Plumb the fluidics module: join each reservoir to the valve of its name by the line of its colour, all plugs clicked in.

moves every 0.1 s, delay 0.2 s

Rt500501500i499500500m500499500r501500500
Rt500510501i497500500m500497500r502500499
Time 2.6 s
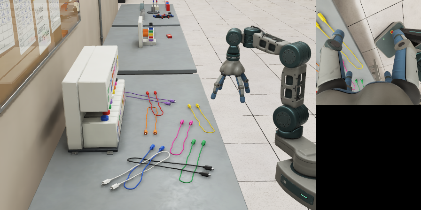C522 R582667695500600500541500409161t500407658i593500658m500593658r407500658e636610652

Rt500532506i478500506m500478506
Rt500540506i478500506m500478506r503500500
Rt500540502i478500505m500478505r506500501
Rt500532496i477500503m500477503r507500501
Rt500522494i477500501m500477501r507500501
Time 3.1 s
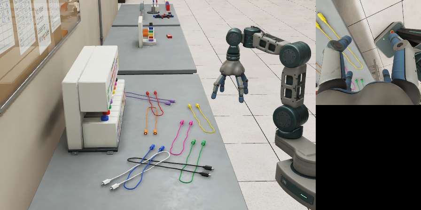C522 R582667695500600500541500409115t500441664i575500663m500575663r410500657e636610652

Rt500513495i477500500m500478500r507500500
Ri478500499m500483499r507500501
Ri478500497m500487498r507500500
Ri478500496m500491498r507500500
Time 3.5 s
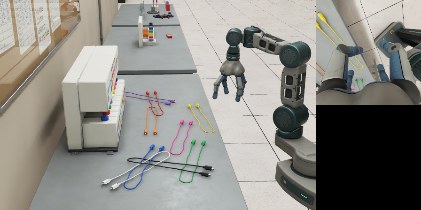C522 R582667695500600500541500409062t500469658i549500664m500550664r419500658e636610652

Ri479500494m500493497r507500499
Ri479500493m500494497r507500499
Ri480500492m500494497r506500499
R500498500i481500490m500494496
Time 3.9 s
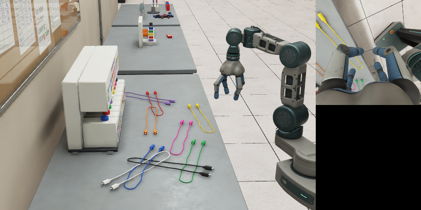C522 R582667695500600500541500409050t500470657i524500660m500538662r427500658e636610652

R500493500i481500489m500495497e500493500
R500486500i482500488e500485501
R500479500i483500487e500480500
R500475500i484500486e500478498
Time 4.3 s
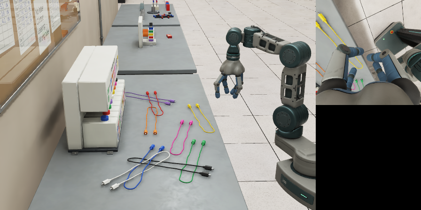C522 R582665695500600500541500409043t500470657i501500649m500531658r432500657e636607652

R500472499i485500485e500478497
R500473500i489500487e500478498
R500475500i493500489e500478499
R500475500i496500491e500478500
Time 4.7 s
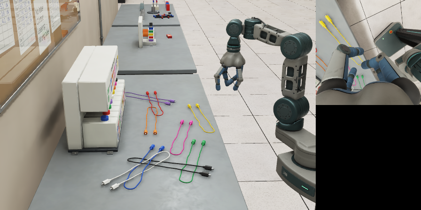C522 R582654695500600501541501409043t500470657i482500633m500531657r432500657e636597651

R500477500i498500492e499478501
R500477500i498500493e499478502
R500477500i499500493e499478501
R500476500i499500493e499478501
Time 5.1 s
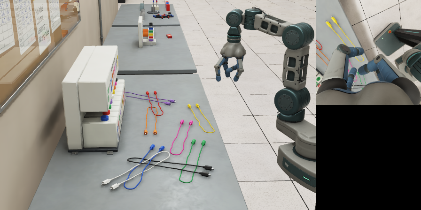C522 R582644695500600501541500409043t500470657i477500621m500531657r432500657e636587651

R500477499i499500493e499478501
R500480500i499500493e498478503
R500486500i500500493e498481504
Ri500500493e499491503
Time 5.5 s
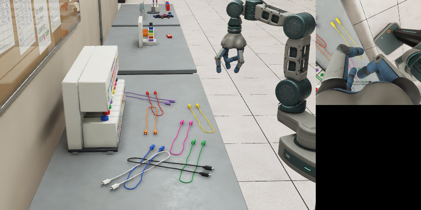C522 R582634695500600501541500409043t500470657i476500613m500531657r432500657e636577651

Ri500500493
Ri501500493
Ri501500493
Ri501500494
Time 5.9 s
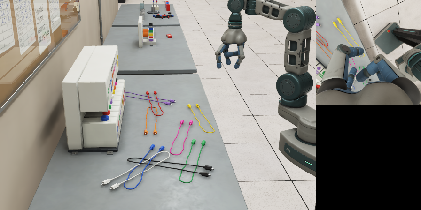C522 R582631695500600500541500409043t500470657i475500605m500531657r432500657e636575652

Rr506500500
Rr519500500
Rr508500504
Rr521500498
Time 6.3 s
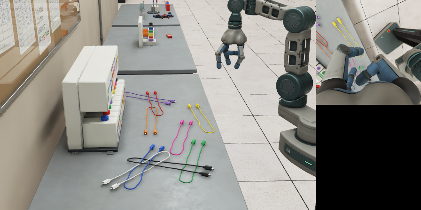C522 R582631695500600500541500409043t500470657i476500599m500531657r434500657e636575652

Rr521500497
Rr521500497
Rr520500495
Rr520500493
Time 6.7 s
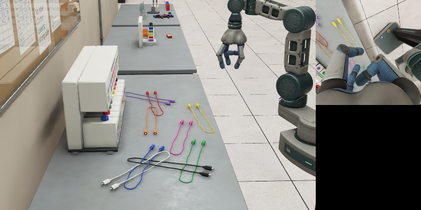C522 R582631695500600500541500409043t500470657i476500598m500531657r458500657e636575652

Rr519500492
Rr518500491
Rr517500490
Rr517500489
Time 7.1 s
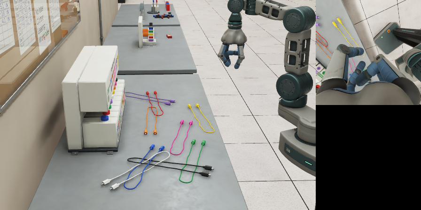C522 R582631695500600500541500409043t500470657i476500598m500531657r480500650e636575652

Rr516500488
Rr515500487
Rr514500486 B499500497
Rr513500485 B498500490
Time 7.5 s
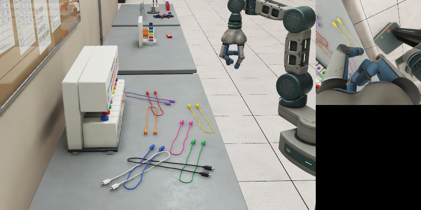C522 R582631695500600500541500409043t500470657i476500598m500531657r500500637e636575652

R501499500r511500485 B497500482
Rr510500484 B495500473
Rr509500484 B493500466
R501500501r509500484 B491500459
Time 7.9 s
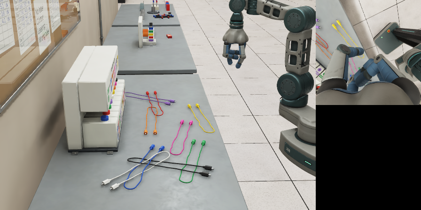C522 R586631699500600500537500407043t500470657i477500596m500531657r513500623e639575654

Rr509500484 B490500452
B489501446
Rr508500484 B488501440
R501500500 B487501436
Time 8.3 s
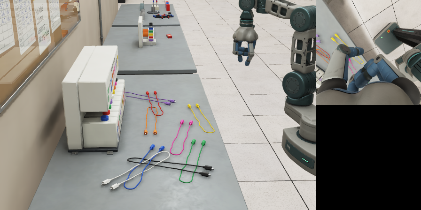C522 R602631710500600500525500403043t500470657i477500595m500531657r514500621e649575659

B486501432
B485501428
B484501424
B484501421
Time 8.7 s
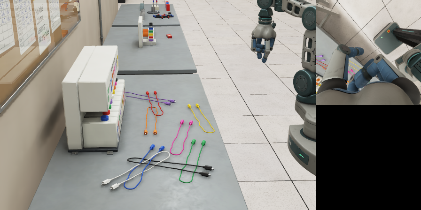C522 R628631723500600500504500400043t500470657i477500594m500531657r514500621e664575663

B484501420
R500500500 B484502419
B483502419
B483502421
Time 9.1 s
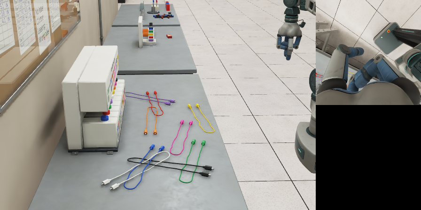C522 R662631731500600500480500402043t500470657i477500594m500531657r514500621e683575664

B484501423
B485501425
B485501427
B486501431
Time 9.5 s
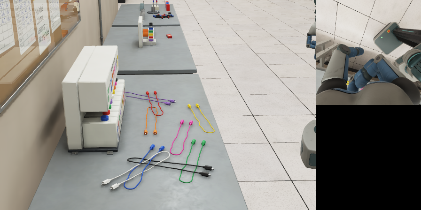C522 R697631731500600500456500410043t500470657i477500594m500531657r514500621e700575660

B487501436
B488501441
B489501447
B490501453
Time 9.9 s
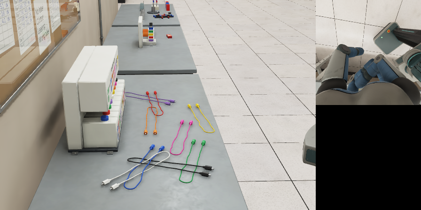C522 R726631723500600500438500421043t500470657i477500594m500531657r514500621e714575654

R499499500 B492501460
B493501467
B495501475
R499500500 B496501482
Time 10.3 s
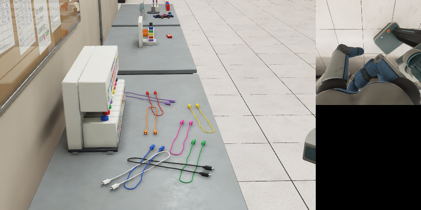C522 R745631715500600500428500431043t500470657i477500594m500531657r514500621e722575649

R498500501 B498501490
B501501497
B509501500
B520501500
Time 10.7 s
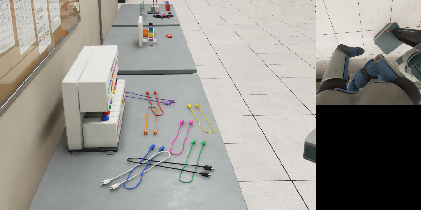C522 R750631712500600500425500434043t500470657i477500594m500531657r514500621e724575647

B531500497
B541500495
B549500495
B556500497
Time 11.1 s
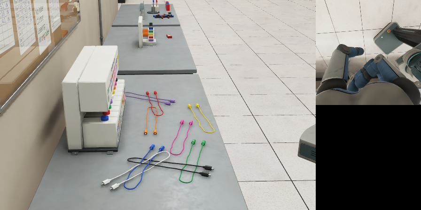C522 R742631720500600500425500433043t500470657i477500594m500531657r514500621e715575657

B561500497
B563500497
B564499497
B563499498
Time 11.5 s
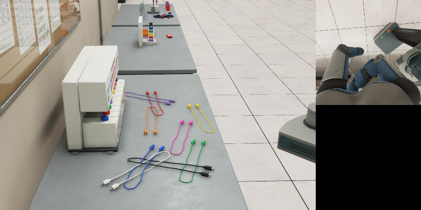C522 R725631739500600500425500433043t500470657i477500594m500531657r514500621e698575677

B559499499
B553500500
B545500500
B536500500
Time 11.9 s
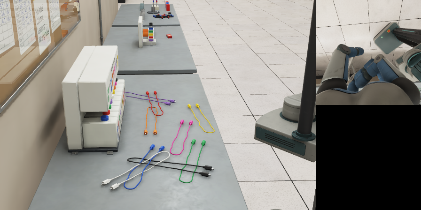C522 R707631759500600500425500434043t500470657i477500594m500531657r514500621e680575697

B526499500
B515499500
B505499502
B501500510
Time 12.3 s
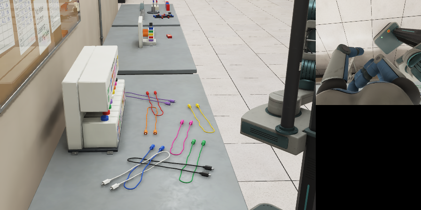C522 R698631770500600500425500434043t500470657i477500594m500531657r514500621e672575706

B503500521
B506500532
B508500540
R499499500 B510500548
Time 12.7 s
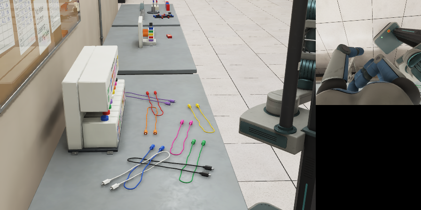C522 R693631773500600500427500431043t500470657i477500594m500531657r514500621e669575708

B512500556
B513500563
B514500569
B515501573
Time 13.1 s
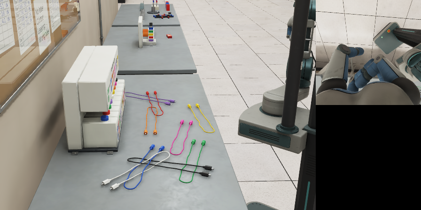C522 R672631782500600500439500421043t500470657i477500594m500531657r514500621e658575715

R499500500 B516501576
B516501578
B516501578
B516501577
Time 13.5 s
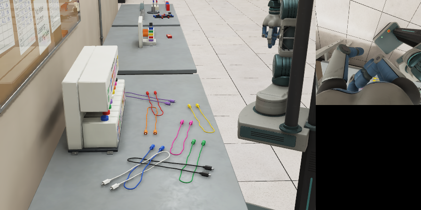C522 R641631790500600500459500409043t500470657i477500594m500531657r514500621e642575721

B516501574
B515501570
B513501565
B512501558
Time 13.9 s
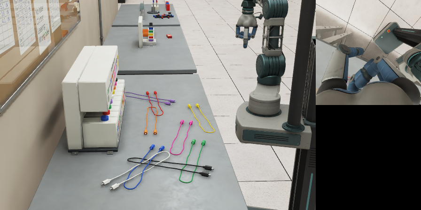C522 R607631789500600500481500402043t500470657i477500594m500531657r514500621e625575723

B511501550
B509500540
R501500500 B506500531
B504500521
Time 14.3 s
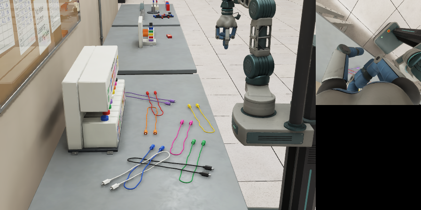C522 R583631784500600500498500400043t500470657i477500594m500531657r514500621e613575722

B503500512
R501500501
hold
hold
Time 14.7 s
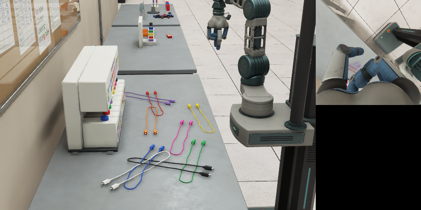C522 R575631782500600500504500400043t500470657i477500594m500531657r514500621e609575721

hold
hold
R497502495500502500500
R492505489499504501500
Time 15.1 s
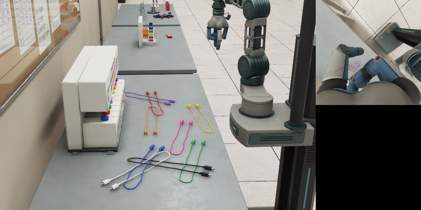C522 R576631782500600500504500400043t500470657i477500594m500531657r514500621e610575721

R484509479499507502500
R478513470498510503500
R473516464497512504500
R470518461496514505500
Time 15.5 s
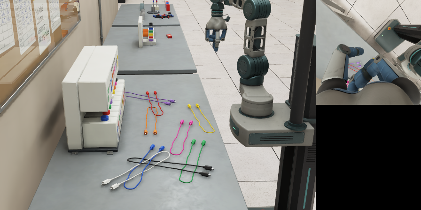C522 R571634776498600499496499400043t500470657i477500594m500531657r514500621e610575716

R469519459496514505500
R469519458496514504500
R469519458495514504500
R469519459495514504500
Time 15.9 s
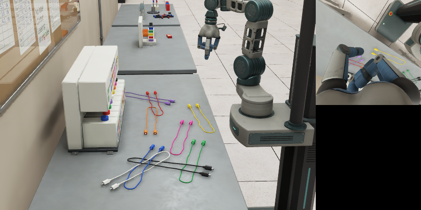C522 R558641758491600495476493403043t500470657i477500594m500531657r514500621e610576709

R470519459495514504500
R470518459495514504500
R470518459494514504500
R470518459494514504500
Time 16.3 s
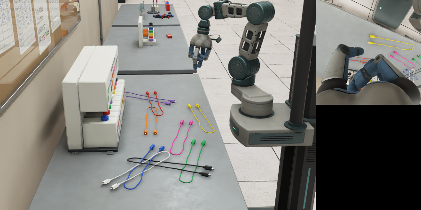C522 R544650740484598491456485411043t500470657i477500594m500531657r514500621e611578704

R469518459494513504500
R469518459494513503500
R469518459493514503500
R470518459493514503500
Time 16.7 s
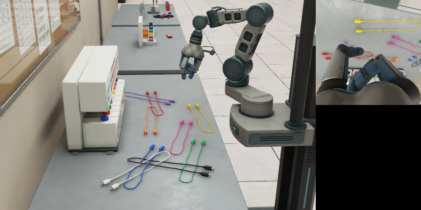C522 R531658723477597487440476424042t500470657i477500594m500531657r514500621e608579703

R470517459493513503500e485497507
R469517460493513503500e481495514
R469518460493513503500e474493515
R469518459493513503500e468493512
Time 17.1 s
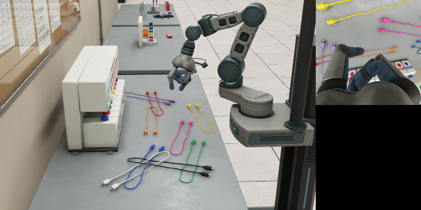C522 R517666705471594483427467440042t500470657i477500594m500531657r514500621e600578706

R470518459492513502500e464494507
R470518459492513502500e460496502
R469518459492513503500e458499496
R469518460492513503500e458502490
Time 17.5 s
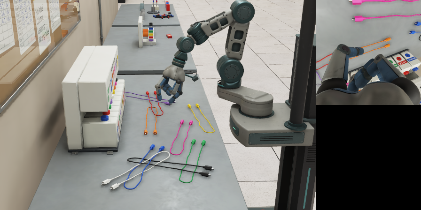C522 R504674687465591479418459460042t500470657i477500594m500531657r514500621e584575709

R473520464492511502500e460504485
R478521471494509502500e464505483
R486519483496506501500
R495516494
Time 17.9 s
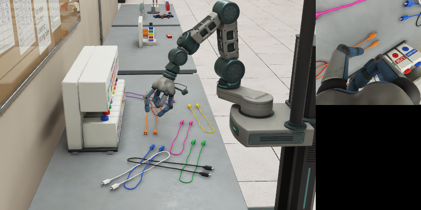C522 R491682671459588476414454479042t500470657i477500594m500531657r514500621e567577703

R499510501
R500505501
R500502501
hold
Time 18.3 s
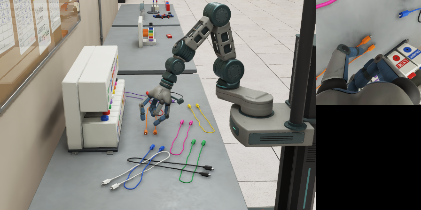C522 R489688668457587476413453484042t500470657i477500594m500531657r514500621e562578701

hold
hold
Rt500510500m500498500
Rt500517499
Rt500519497m500498500
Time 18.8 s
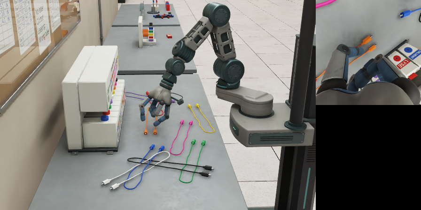C522 R489688668457587476413453484042t500470657i477500594m500531657r514500621e562578701

Rt500522494
Rt500521491
hold
hold
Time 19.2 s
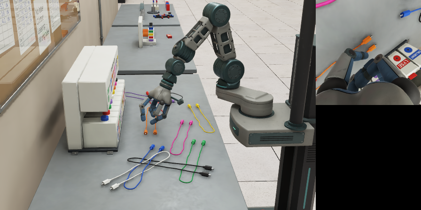C522 R489688668457587476413453484016t500494653i477500594m500529657r514500621e562578701

hold
hold
R499505500r507500487
R499511500
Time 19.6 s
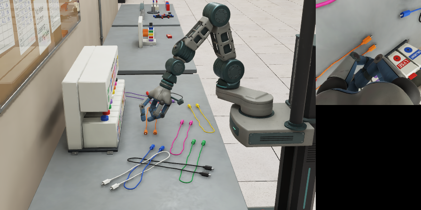C522 R489688668457587476413453484005t500505648i477500594m500529657r514500621e562578701

R498517501500499500500
R498521501
R499519501
R500515500
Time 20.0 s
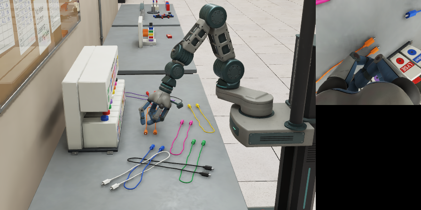C522 R488695668458587475413453483005t500505648i477500594m500529657r514500621e556580699

R500510500
R500506500
R500503500
hold
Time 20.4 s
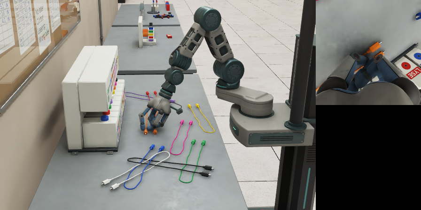C522 R488700668457587475414453483005t500505648i477500594m500529657r514500621e552582698

hold
R500500500t500501500
Rm500493501
Rm500488497
Rt500501500m500484493
Rm500484493
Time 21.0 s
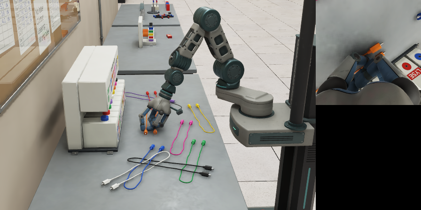C522 R488700668457587475414453483001t500506648i477500594m500526658r514500621e551582698

Rm500484493
Rt500500499m500484492
hold
hold
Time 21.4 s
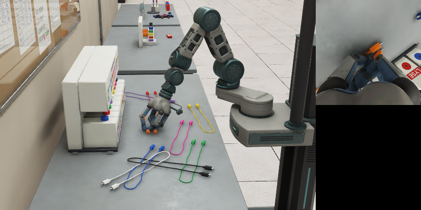C522 R488700668457587475414453483000t500505648i477500594m500521656r514500621e552582698

hold
hold
R501496500
R501491501501501498500
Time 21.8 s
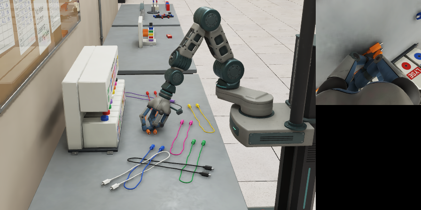C522 R488700668457587475414452483000t500504648i477500594m500520656r514500621e552582698

R499486501501503495500
R498483502502506491500
R498483503503508488500
R498484504504509487500
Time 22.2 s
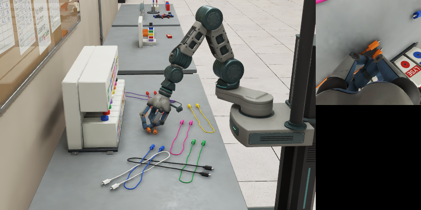C522 R488696669461589477411457485000t500504648i477500594m500519656r514500621e555580699

R498485504504510486500
R498486504504510487500
R499489503504507490500
R500492502503505493500
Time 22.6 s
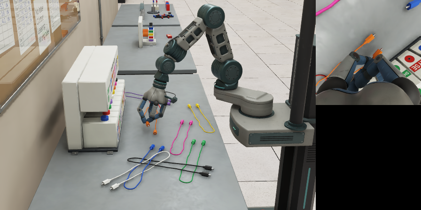C522 R488689671477596487403476497000t500504648i477500594m500519656r514500621e555579697

R500496501
hold
R500500500
hold
